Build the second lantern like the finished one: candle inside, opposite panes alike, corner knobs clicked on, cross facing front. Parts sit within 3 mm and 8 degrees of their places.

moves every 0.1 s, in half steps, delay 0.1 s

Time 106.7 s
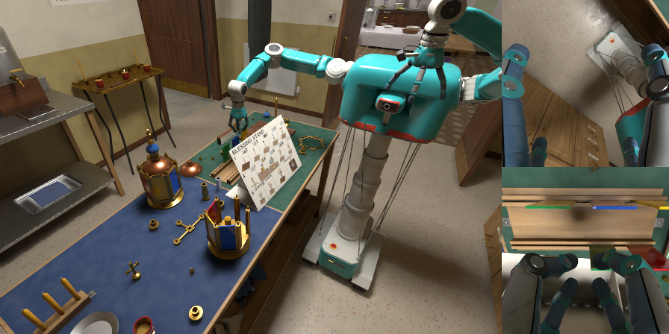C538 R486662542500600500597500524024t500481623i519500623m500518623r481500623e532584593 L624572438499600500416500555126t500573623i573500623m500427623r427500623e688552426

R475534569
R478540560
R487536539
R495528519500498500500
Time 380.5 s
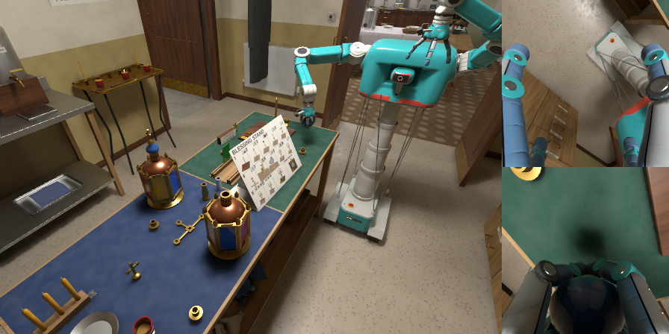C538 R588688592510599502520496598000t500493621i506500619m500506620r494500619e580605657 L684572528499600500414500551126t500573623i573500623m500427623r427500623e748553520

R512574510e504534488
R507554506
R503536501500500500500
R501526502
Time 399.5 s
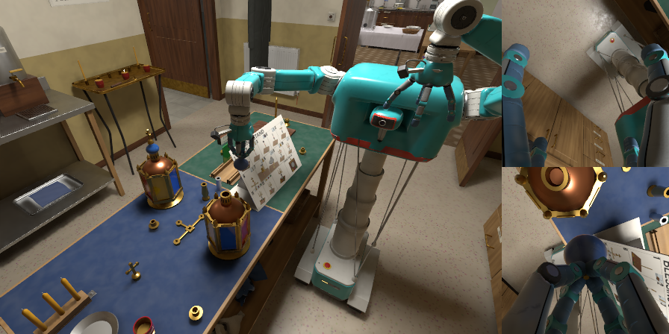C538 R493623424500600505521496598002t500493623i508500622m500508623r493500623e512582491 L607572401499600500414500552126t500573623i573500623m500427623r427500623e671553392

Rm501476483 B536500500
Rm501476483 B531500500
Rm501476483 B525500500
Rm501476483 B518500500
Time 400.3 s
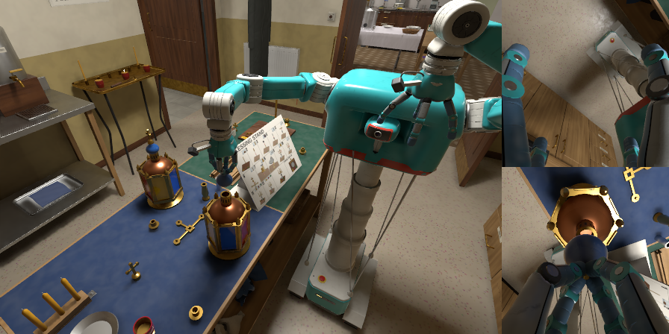C538 R482622405500600504521496598002t500493623i508500622m500508623r493500623e501582472 L596572382499600500414500551126t500573623i573500623m500427623r427500623e660553374

Rm501476482
Rm501476482
Rm501476482
Rm501476482
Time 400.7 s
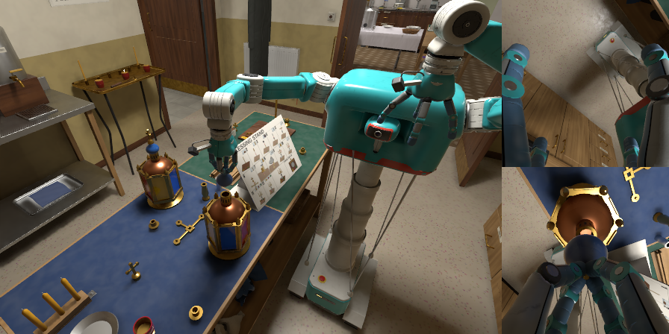C538 R482623405500600504521496598002t500493623i508500622m500508623r493500623e501582472 L596572382499600500414500551126t500573623i573500623m500427623r427500623e660553374

Rm501476482
Rm501476482
Rm501476482
R501500502m501476482 B500500500
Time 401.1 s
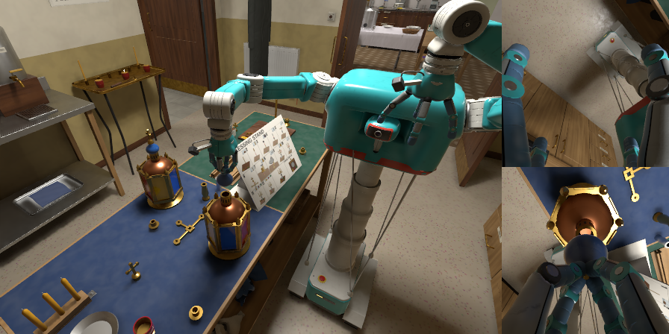C538 R482622406500600504521496598002t500493623i508500622m500508623r493500623e501582472 L596572382499600500414500551126t500573623i573500623m500427623r427500623e660553374

R500512504i478500486m501476483
R498528505m501476483
R498534505499502498500m501476482r524500482
R500530504m501476482
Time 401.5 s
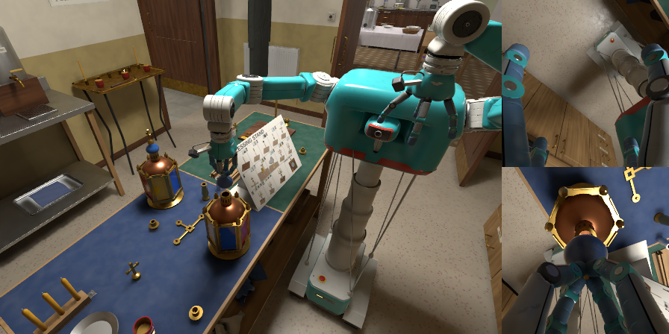C538 R481627406500600504521496598002t500493623i508500623m500508623r493500623e500585473 L596572382499600500414500552126t500573623i573500623m500427623r427500623e660553374

R501516504m501476482
R501502502m501476482
Rm501476482
Rm501476482
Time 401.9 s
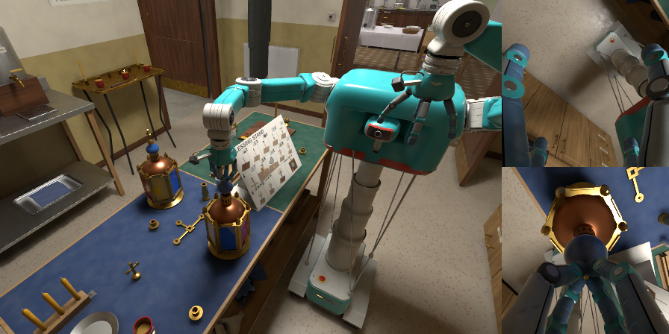C538 R481631406501600504522496597002t500493623i508500623m500508623r493500623e500586474 L596572382499600500414500552126t500573623i573500623m500427623r427500623e660553374

R501498502m501476482
R501502504m501476482
R501506504m501476482
R501506502m501476482
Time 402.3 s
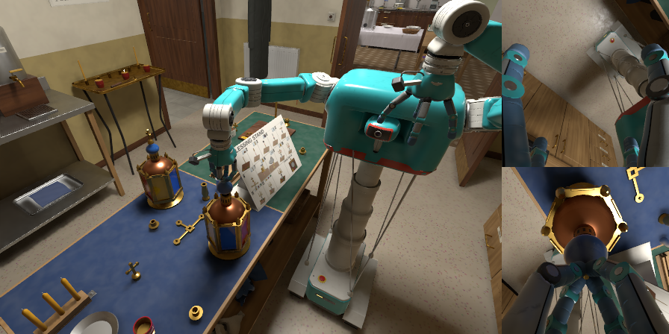C538 R481631406501600504522496597002t500493623i508500623m500508623r493500623e500586474 L596572382499600500414500552126t500573623i573500623m500427623r427500623e660553374

R501506502m501476482
R501506502m501476482
R501506502m501476482
R501506502m501476482
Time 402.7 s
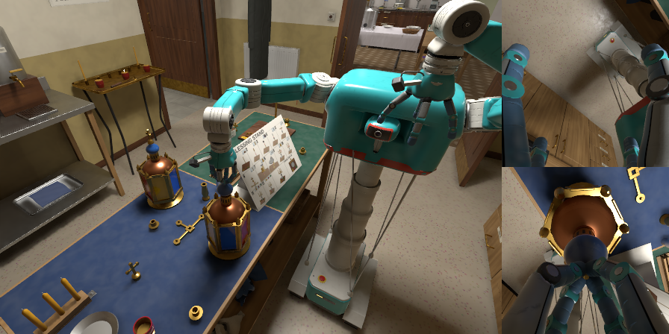C538 R481633406501600504522496597002t500493623i508500623m500508623r493500623e500587474 L596572382499600500414500552126t500573623i573500623m500427623r427500623e660553374

R501506502m501476482
R503504501m501476482
Rm501476482
Rm501476482
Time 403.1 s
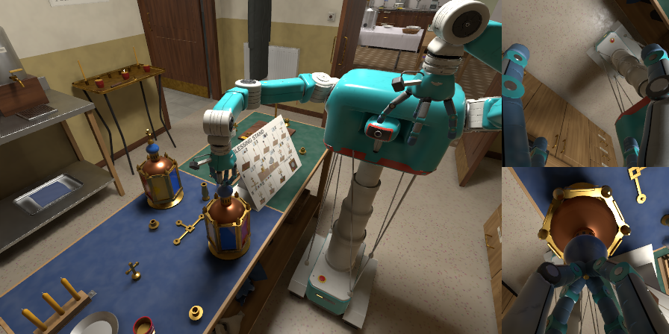C538 R481635406501600504522496597002t500493623i508500623m500508623r493500623e500588474 L596572382499600500414500552126t500573623i573500623m500427623r427500623e660553374

R501498502m501476482
Rm501476482
Rm501476482
R500500504m501476482
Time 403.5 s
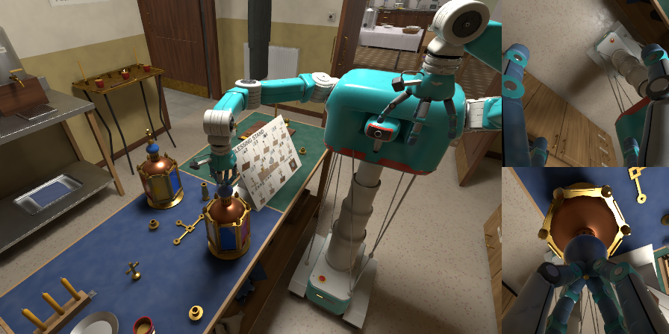C538 R481635406501600504522496597002t500493623i508500623m500508623r493500623e500588474 L596572382499600500414500552126t500573623i573500623m500427623r427500623e660553374

Rm501476482
Rm501476482
Rm501476482
Rm501476482
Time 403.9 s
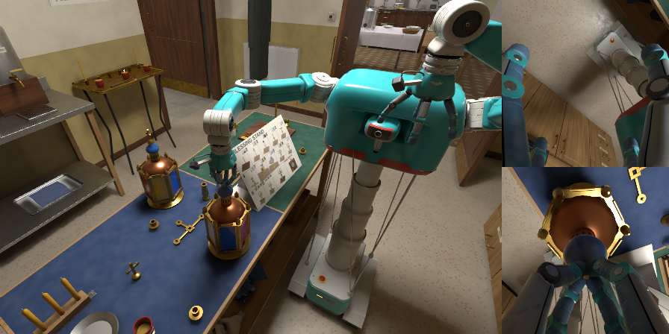C538 R481635407501600504522496597002t500493623i508500623m500508623r493500623e499588474 L597572382499600500414500552126t500573623i573500623m500427623r427500623e660553374

Rt500512493i483500490m501481488r519500488
Rt500504498i494500497m500493496r507500496
R501498502t500499500i501500500m500501500r499500500
Rt500498500i502500500m500502500r498500500
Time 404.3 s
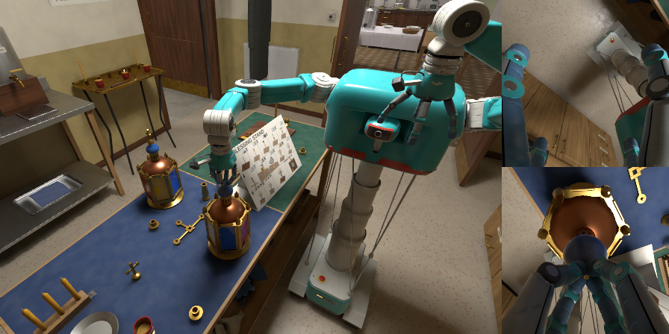C538 R481635407501600504522496597004t500492623i509500623m500509623r492500623e499588474 L597572382499600500414500552126t500573623i573500623m500427623r427500623e660553374

Rt500497500i503500500m500503500r497500500
Rt500496500i504500500m500504500r496500500
R501494502t500489500i511500500m500510500r489500500
R501482502i509500500
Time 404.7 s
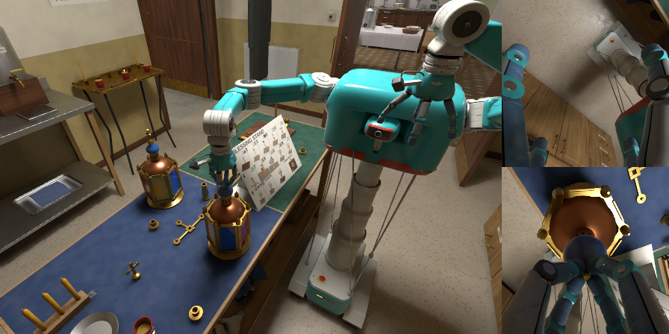C538 R481635407501600504522496597010t500489623i512500623m500512623r489500623e499588474 L596572382499600500414500552126t500573623i573500623m500427623r427500623e660553374

R500468506498498501500
R493462526499494503500
R485462551501490502500
R474474577501486502500
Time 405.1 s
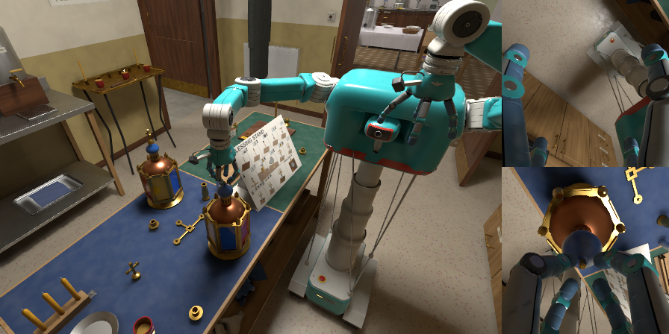C538 R480629410500600504519496598028t500479623i520500623m500520623r480500623e498585479 L597572382499600500414499552126t500573623i573500623m500427623r427500623e660553374

R465486597500482504500
R461494605500480504500
R461498605501480504500
R463500604501480504500
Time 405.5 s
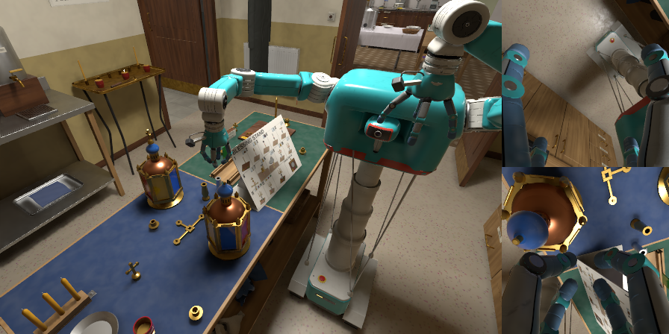C538 R471627430496600503506497600028t500479623i521500623m500521624r480500623e493583500 L596572383499600500414500552126t500573623i573500623m500427623r427500623e660553374

R463500604501478504500
R463500604502478506500
R461502605502480506500
R463502604501480504500
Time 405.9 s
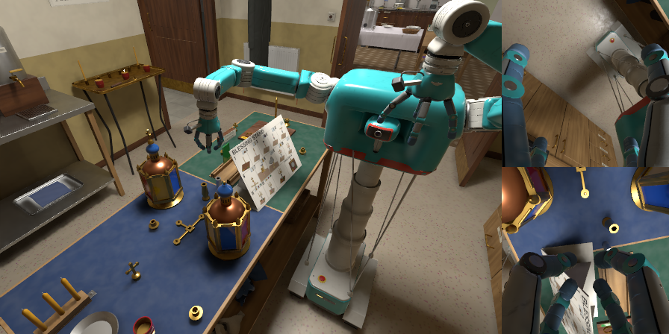C538 R462628452492600503490496599028t500479623i521500623m500521624r480500623e495580520 L596572382499600500414500552126t500573623i573500623m500427623r427500623e660553374

R462500602501480504500
R465500597501482504500
R468500589501482504500
R475500569501486504500
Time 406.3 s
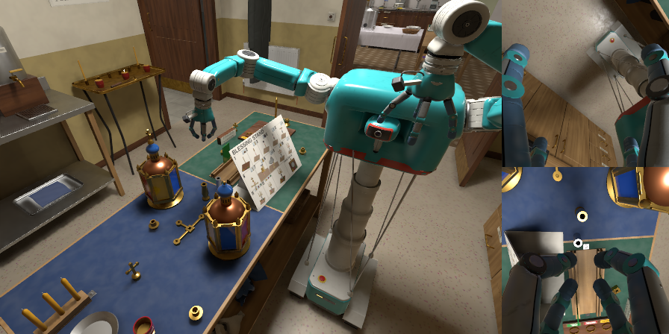C538 R455629471489599503477495597028t500479623i521500623m500521624r480500623e499577532 L596572383499600500414500552126t500573623i573500623m500427623r427500623e660553374

R484500547503492503500
R492500523503496501500
R498498507
hold
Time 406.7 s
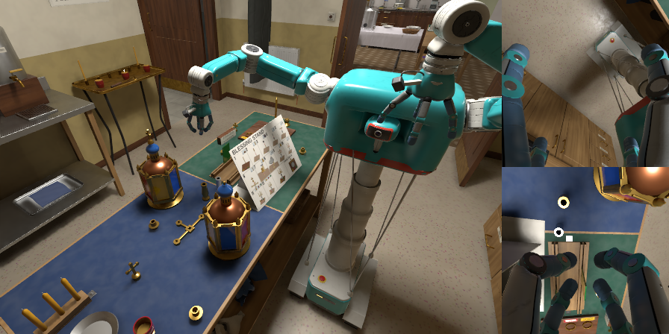C538 R450629482486599503470493595028t500479623i521500623m500521624r480500623e502574538 L597572383499600500414500552126t500573623i573500623m500427623r427500623e660553374

hold
hold
hold
B498500500
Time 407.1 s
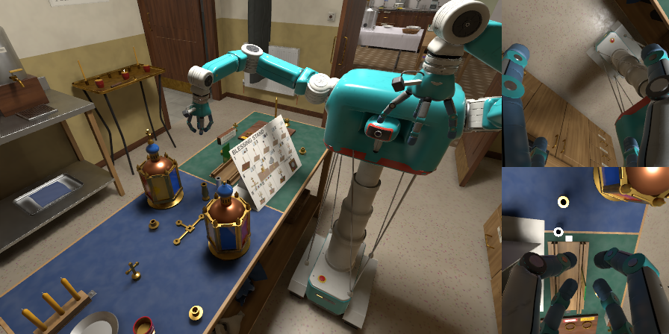C538 R450629482486599503470493595028t500479623i521500623m500521624r480500623e502574538 L597572383499600500414500552126t500573623i573500623m500427623r427500623e660553374

B491500500
B482500500
B472500500
B463500500
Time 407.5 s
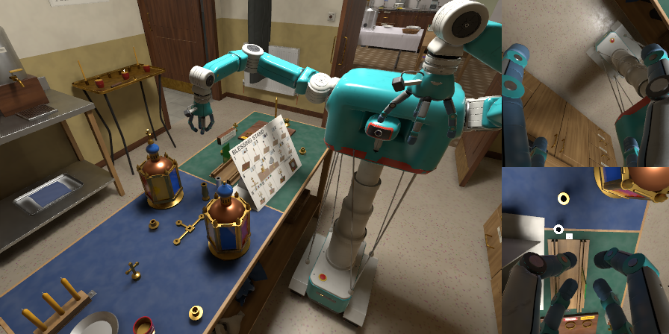C538 R453629487487599504470493595028t500479623i521500623m500521624r480500623e506574545 L599572387499600500414500551126t500573623i573500623m500427623r427500623e664553381

B455500500
B447500500
B442500499
B437500499
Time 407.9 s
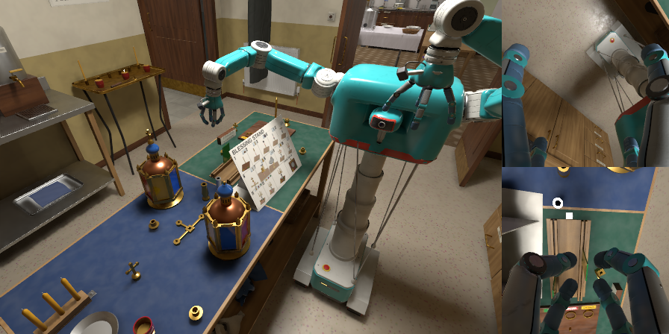C538 R464629505486599503470493595028t500479623i521500623m500521624r480500623e517574564 L610572405499600500414500551126t500573623i573500623m500427623r427500623e675553399

B433500499
B431500499
B431500499
B433500499
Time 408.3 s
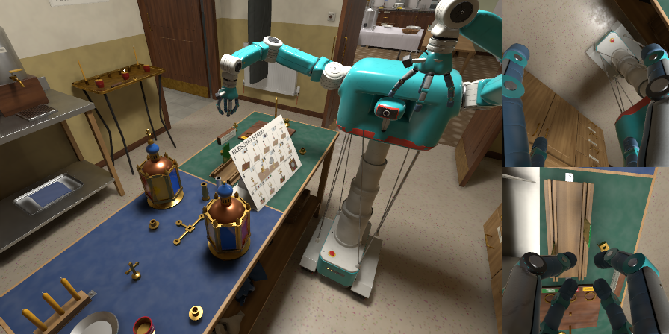C538 R477629527486599503470493595028t500479623i521500623m500521624r480500623e529574583 L623572427499600500414500551126t500573623i573500623m500427623r427500623e687553418

B436500499
B440500499
B445500499
B453500499
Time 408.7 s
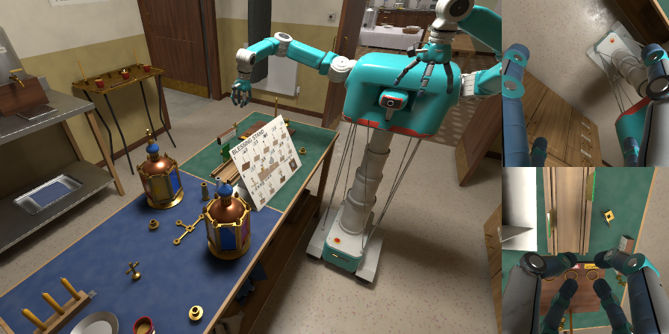C538 R491629551486599503470493595028t500479623i521500623m500521624r480500623e543574607 L638572451499600500414500552126t500573623i573500623m500427623r427500623e701553442

B460500499
B469501499
B479501499
B489500500
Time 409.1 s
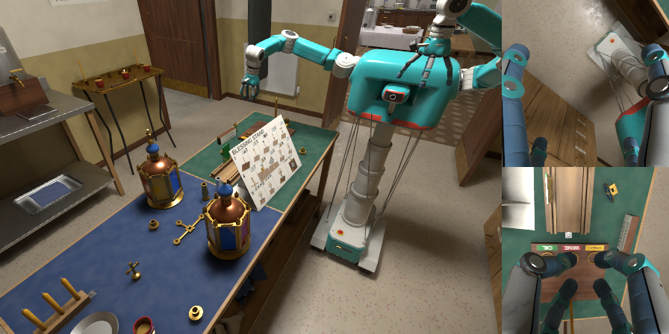C538 R501629566486599503471493595028t500479623i521500623m500521624r480500623e552574622 L647572466499600499414500552126t500573623i573500623m500427623r427500623e710553457

hold
hold
hold
hold
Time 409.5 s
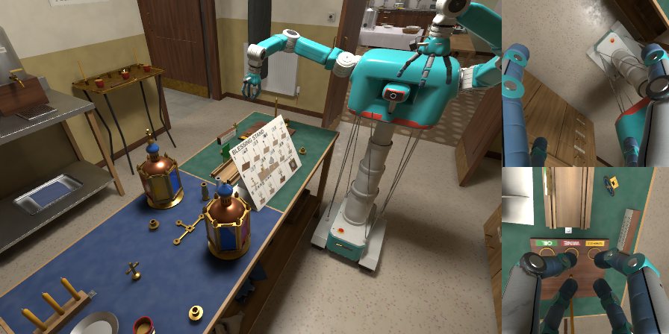C538 R502629569486599503471493595028t500479623i521500623m500521624r480500623e554574625 L648572468499600500414500552126t500573623i573500623m500427623r427500623e711553460

B500500500
R501502502 L501502502
R500514500e498520501 L500514500e503514501
R500530500e498540501 L500532500e503530501
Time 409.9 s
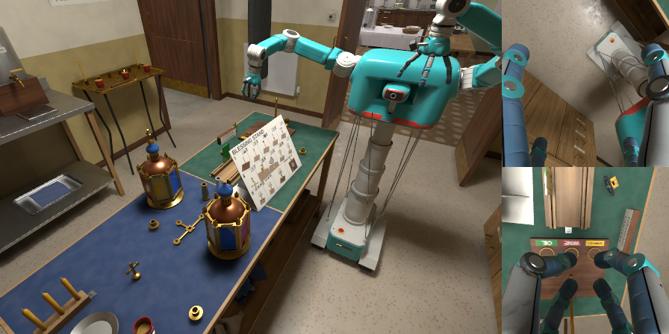C538 R502630569486599503471493595028t500479623i521500623m500521624r480500623e554575625 L648573469499600500415499552126t500573623i573500623m500427623r427500623e711554460

R501546502e498550501 L501544502e501544497
R501548502e498548501 L501548502e502548495
R503544501e498546501 L503546501e502546495
R502540499e500544500 L503542501e501544497
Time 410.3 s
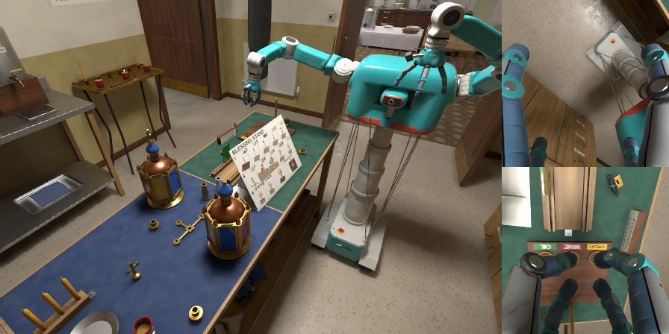C538 R502639569487599503471493595028t500479623i521500623m500521624r480500623e554584625 L648582468499600500415499552126t500573623i573500623m500427623r427500623e712562459

R501542502e499544498 L501540502e499544498
R501540502e500546500 L501540502e499544498
R501538502e500546500 L501538502e499542498
R501530502e500542500 L501528502e498538501
